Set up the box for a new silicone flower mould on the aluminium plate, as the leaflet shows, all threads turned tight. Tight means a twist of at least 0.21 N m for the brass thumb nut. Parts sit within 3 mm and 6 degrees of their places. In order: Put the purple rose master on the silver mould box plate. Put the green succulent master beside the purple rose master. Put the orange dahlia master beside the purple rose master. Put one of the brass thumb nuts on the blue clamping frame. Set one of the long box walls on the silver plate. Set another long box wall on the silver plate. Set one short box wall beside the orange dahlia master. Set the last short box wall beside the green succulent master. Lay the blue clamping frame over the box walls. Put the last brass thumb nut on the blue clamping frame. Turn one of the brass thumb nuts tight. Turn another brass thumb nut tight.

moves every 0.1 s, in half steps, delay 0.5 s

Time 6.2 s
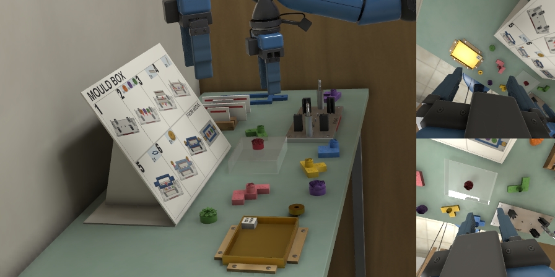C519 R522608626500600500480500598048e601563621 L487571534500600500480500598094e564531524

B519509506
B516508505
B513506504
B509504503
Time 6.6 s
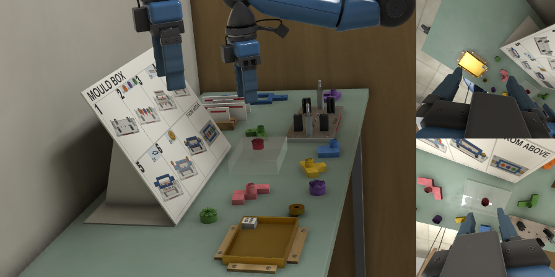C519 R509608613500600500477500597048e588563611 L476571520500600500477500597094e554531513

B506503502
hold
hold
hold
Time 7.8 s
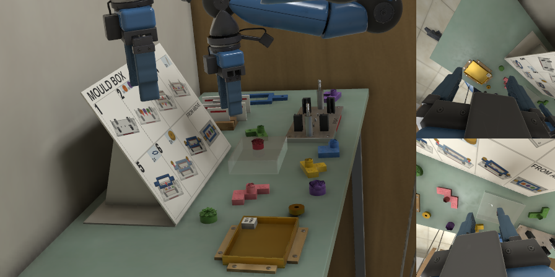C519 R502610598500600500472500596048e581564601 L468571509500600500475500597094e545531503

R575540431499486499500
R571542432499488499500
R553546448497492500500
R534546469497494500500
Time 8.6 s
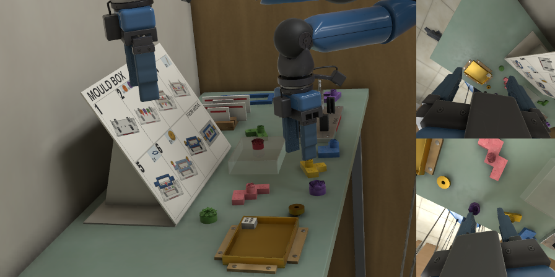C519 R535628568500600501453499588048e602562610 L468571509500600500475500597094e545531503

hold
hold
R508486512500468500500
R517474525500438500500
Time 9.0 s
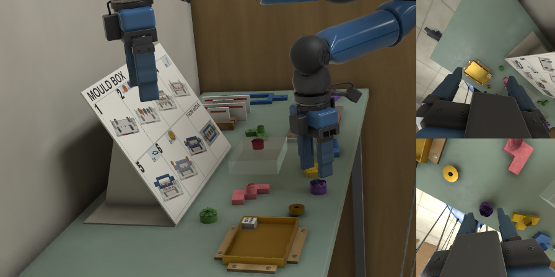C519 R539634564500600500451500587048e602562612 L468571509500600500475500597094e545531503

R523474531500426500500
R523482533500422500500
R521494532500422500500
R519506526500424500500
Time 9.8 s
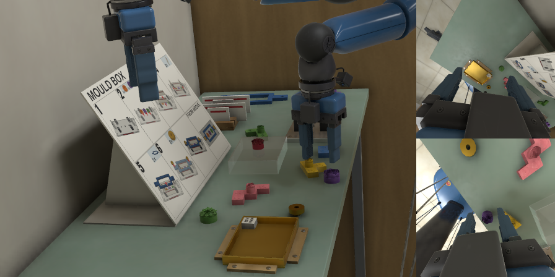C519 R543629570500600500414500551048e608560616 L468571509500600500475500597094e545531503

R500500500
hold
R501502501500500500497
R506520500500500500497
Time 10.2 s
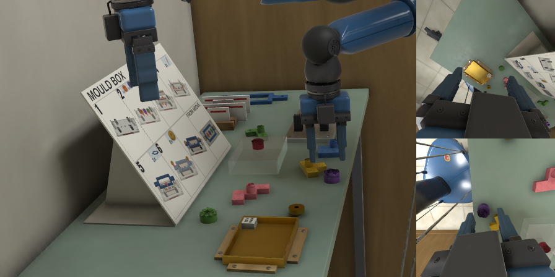C519 R547633575500600500400500505048e613559617 L468571509500600500475500597094e545531503

R510538502
R507546502
R503544500500500500497
R500528500
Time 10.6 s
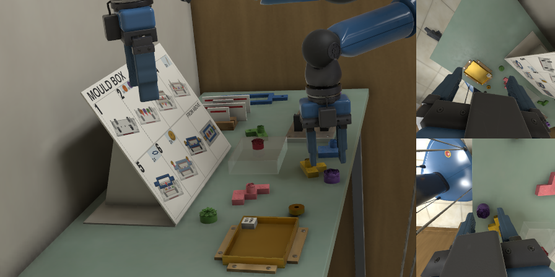C519 R547634575500600500400500501048e613559617 L468571509500600500475500597094e545531503

hold
hold
R501500499500500500497
hold
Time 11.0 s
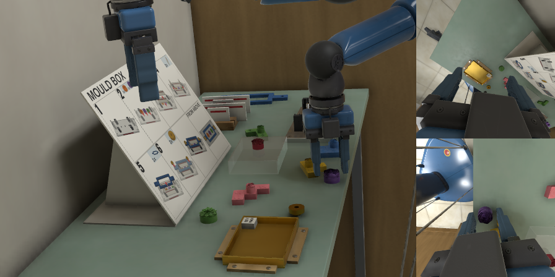C519 R548641576500600500400500501045e612559617 L468571509500600500475500597094e545531503

R500498500500500500497
hold
R500500500500500500497
hold
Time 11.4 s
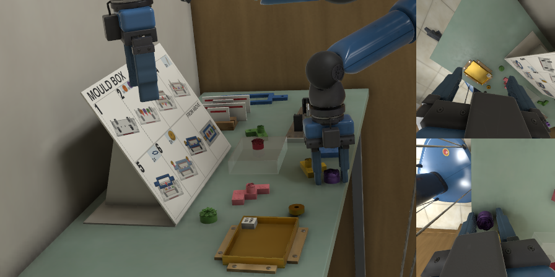C519 R548645576500600500400500501043e611559616 L468571509500600500475500597094e545531503

R500500500499500501497
hold
R501498501500500500497
hold
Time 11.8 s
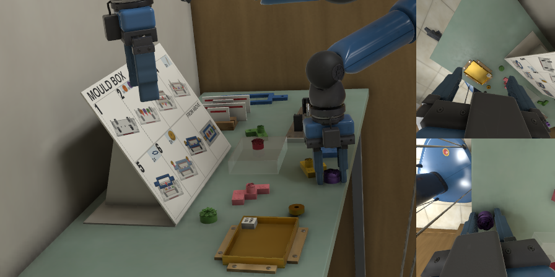C519 R548645576501600500400501501037e611559617 L468571509500600500475500597094e545531503

R500500500500500500497
R500500500500500500497
R500500500500500500497
R500500500500500500497
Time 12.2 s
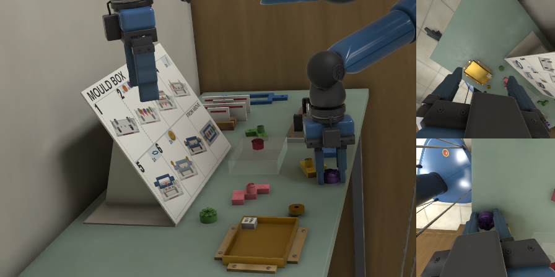C519 R548645576500600500400500501033e611559617 L468571509500600500475500597094e545531503

R500500500500500500497
R500496500500500500497
R500484500500500500497
R500468500500500500497
R494440511500500500497
R485416528500502500497
R471422557500504500497
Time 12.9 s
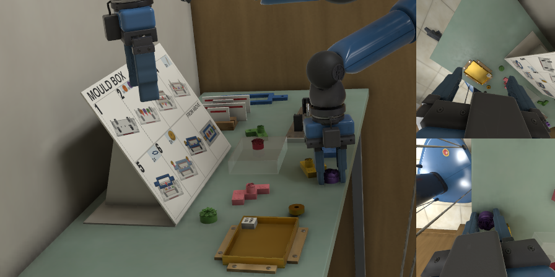C519 R548645576500600500400500501032e611559617 L468571509500600500475500597094e545531503

R454444583501506501497
R445468600503508500497
R443488610501508499497
R449496616501508499497
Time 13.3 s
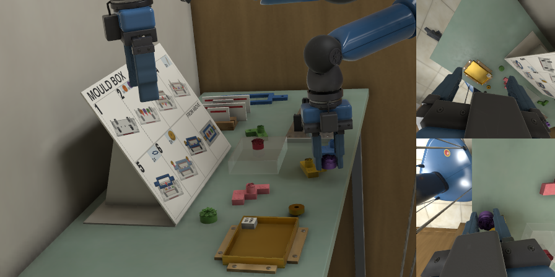C519 R547635577500600500400500501032e614559617 L468571509500600500475500597094e545531503

R454496619503508500497
R464494620503508500497
R475494624501508501497
R490494624501508501497
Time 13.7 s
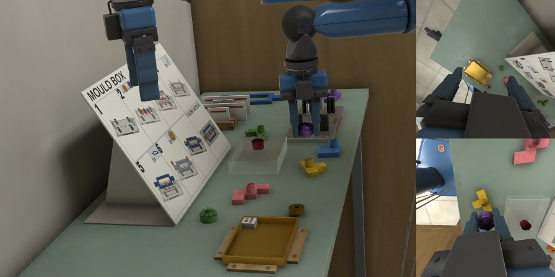C519 R537624596500600500400500506032e617559606 L468571509500600500475500597094e545531503

R508494623503508500500
R532496617501510499500
R557498608501510499500
R578502596501510499500
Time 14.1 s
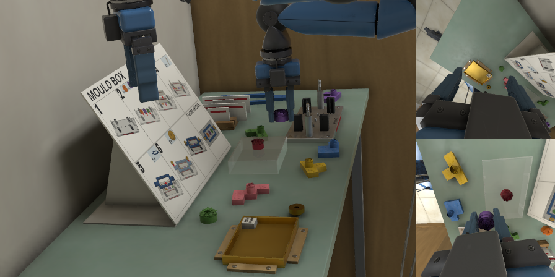C519 R527623621500600499401500512032e605562596 L468571509500600500475500597094e545531503

R590508583501510499500
R592526573501508499500
R583546563503508497500
R549564539
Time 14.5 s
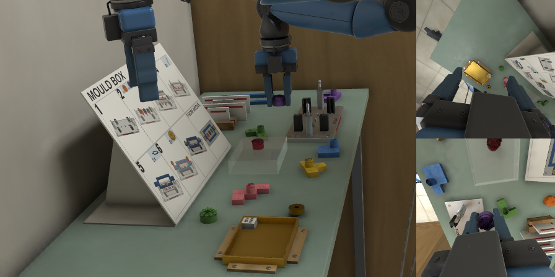C519 R531622647499600499402500519032e594563597 L468571509500600500475500597094e545531503

R518570513
R503548500
R500516500501500501500
R500500500
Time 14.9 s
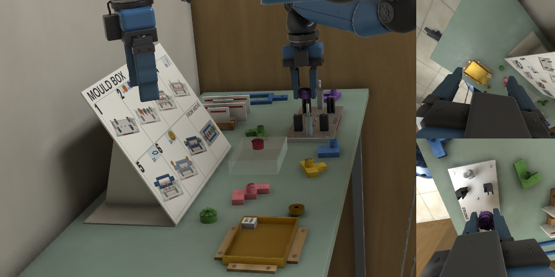C519 R549626665499600499403500526032e591564596 L468571509500600500475500597094e545531503

R501498499500500500497
R500500500500500500497
R500508503500500500497
R498514504500500500497
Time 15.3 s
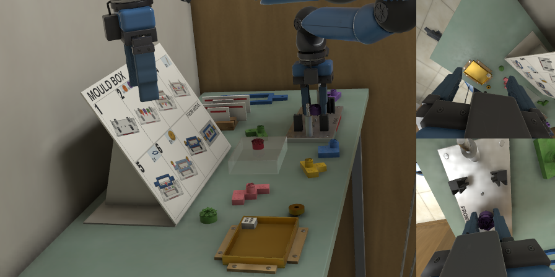C519 R553637668500600500404500527032e589564598 L468571509500600500475500597094e545531503

R499516501500500500497
R500514500500500500497
R500510500500500500497
R500510500
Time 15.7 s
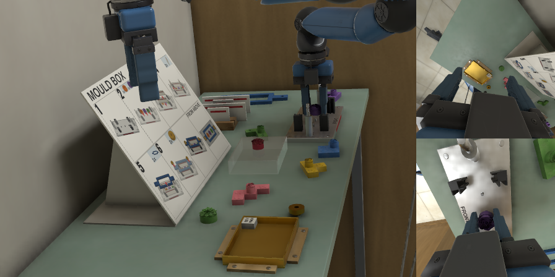C519 R553637668500600500404500527032e589564598 L468571509500600500475500597094e545531503

R500510497
R500508497
hold
hold
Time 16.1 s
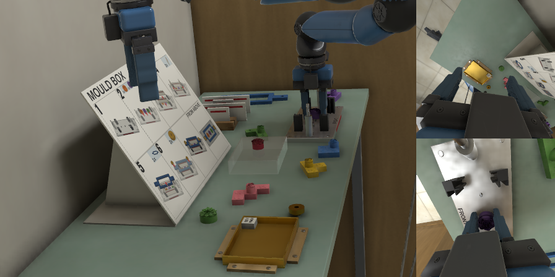C519 R553640669500600501404500527033e589564599 L468571509500600500475500597094e545531503

R500488494
R503472492
R515476478500500500497
R528490463500500500497
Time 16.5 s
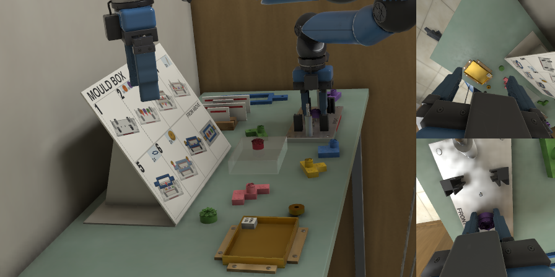C519 R553641669500600501404500527032e589564599 L468571509500600500475500597094e545531503

R531500460499500501497
R519502474499500501497
R509502489500500500497
R501500499501500499497
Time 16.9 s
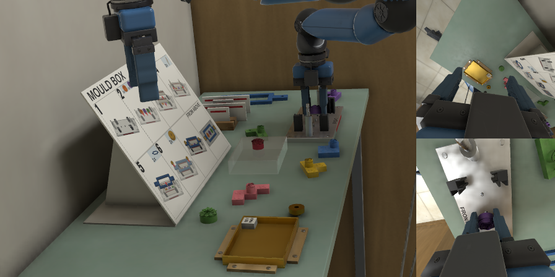C519 R554637668500600501404500527032e589564598 L468571509500600500475500597094e545531503

R499500501499500499497
R500500500499500499497
R501500501500500500497
R500500500501500501497
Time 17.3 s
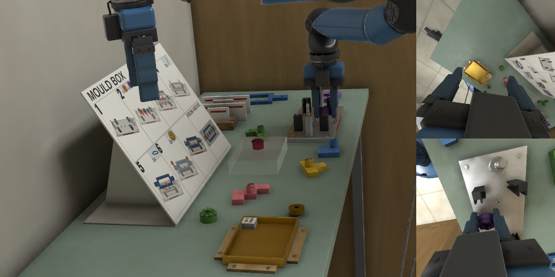C519 R559637661499600500404499527032e593563590 L468571509500600500475500597094e545531503

R494504503501500501497
R489508502500500500497
R490512504500500500497
R497516503500500500497
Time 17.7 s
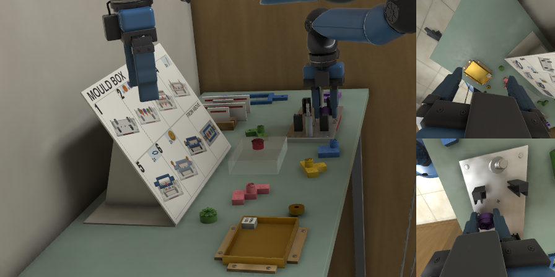C519 R559637661500600500404500527032e593563590 L468571509500600500475500597094e545531503

R500514500500500500497
R501510499500500500511
R500506500
hold
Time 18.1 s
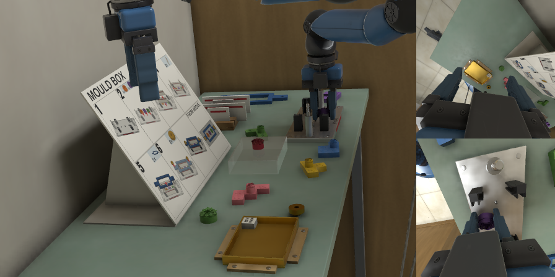C519 R558639661500600500404500527032e593563591 L468571509500600500475500597094e545531503

hold
hold
hold
R501498499
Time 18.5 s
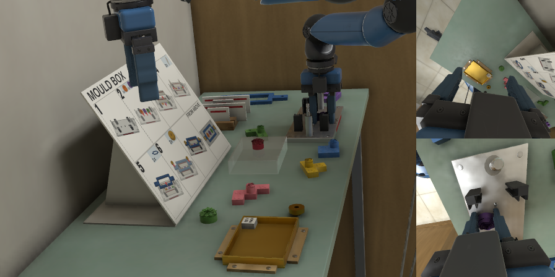C519 R557641661500600500404500527032e593563592 L468571509500600500475500597094e545531503

hold
hold
hold
hold
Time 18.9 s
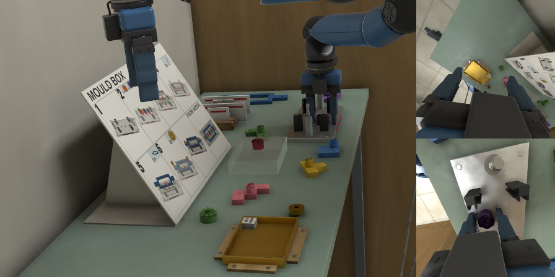C519 R557642661500600500404500527043e592563592 L468571509500600500475500597094e545531503

R500500500500500500497
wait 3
R500500500500500500497
R500500500500500500497
hold
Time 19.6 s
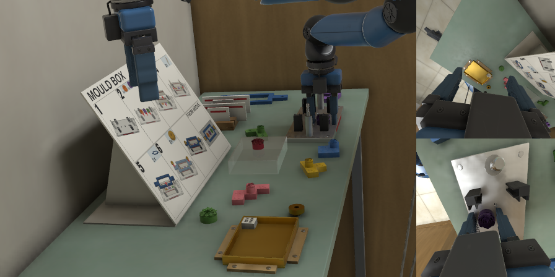C519 R557642661500600500404500527043e592563592 L468571509500600500475500597094e545531503

R500500500500500500497
hold
R500498500500500500497
hold
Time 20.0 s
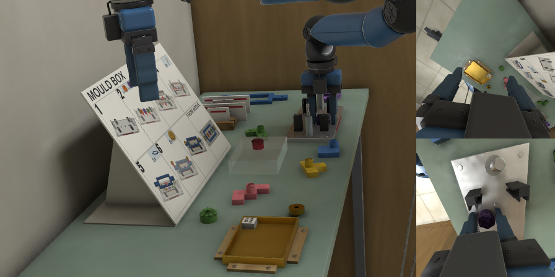C519 R557642661500600500404500527037e592563592 L468571509500600500475500597094e545531503

R500500500500500500497
hold
R500500500500500500497
R500498500500500500497
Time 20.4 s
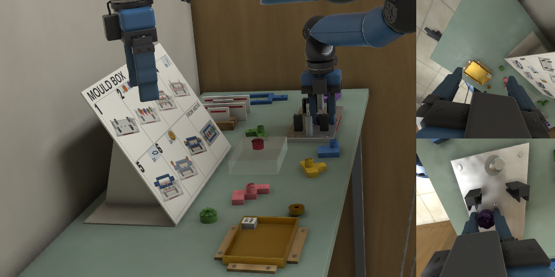C519 R557642661500600500404500527033e592563592 L468571509500600500475500597094e545531503

R500498500500500500497
R501500499500500500497
R503500500500500500497
R501500501500500500497
R500492500500500500497
R500480500500500500497
R495478507500500500497
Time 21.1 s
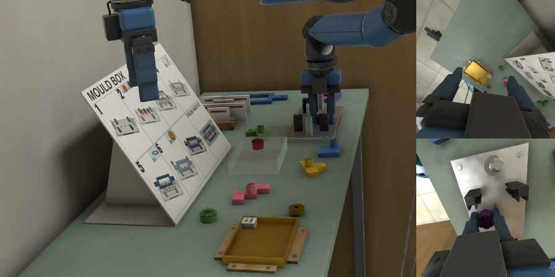C519 R557641661500600500404500527032e592563592 L468571509500600500475500597094e545531503

R489484518500500500497
R483492526500500500497
R479498530500500500497
R484500523500500500497
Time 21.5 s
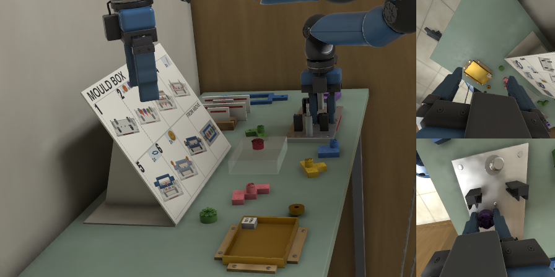C519 R557640661500600500404500527032e592563592 L468571509500600500475500597094e545531503

R494498511500500500497
R501498501500500500497
R500498500500500500497
R500500500500500500497
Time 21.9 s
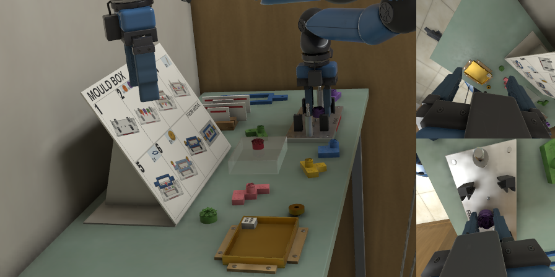C519 R555638665500600500404500527032e591563595 L468571509500600500475500597094e545531503

R500500500500500500497
R501502501500500500497
R500510500500500500497
R500514500500500500497
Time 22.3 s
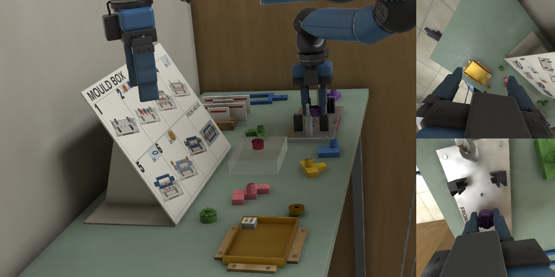C519 R553637668500600500404500527032e590564598 L468571509500600500475500597094e545531503

R500514500500500500497
R501512499501500501497
R501510499501500501497
hold
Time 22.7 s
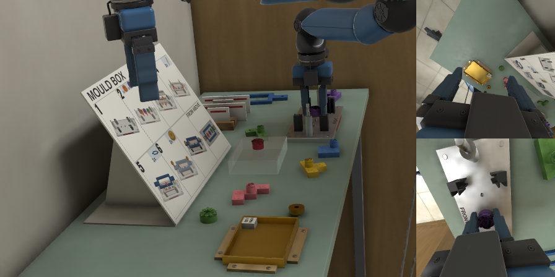C519 R553638668500600500404500527032e589564598 L468571509500600500475500597094e545531503

R500502500
hold
hold
R500500500500500500512
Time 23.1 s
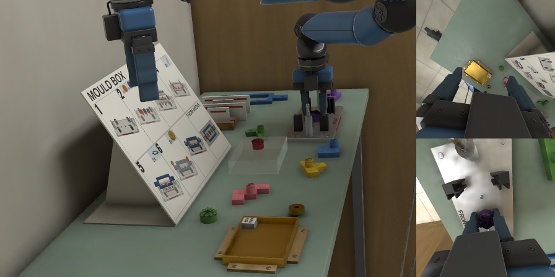C519 R553641668500600501404500527032e589564598 L468571509500600500475500597094e545531503

hold
hold
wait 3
R501490501
R501474501
